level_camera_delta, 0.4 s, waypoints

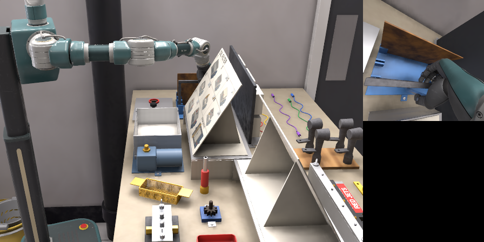R 107 692 1720, 1 97 -26, 37 23 90, 30, tips 15 18 124, 22 60 123, 4 66 126, -13 62 119, -27 80 110. Base. Camera 810, 0 44 90, 100 -1 0

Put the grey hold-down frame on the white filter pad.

R500500500500500500485t500500500i498482491m501486496r502483491l500507500 B500500500
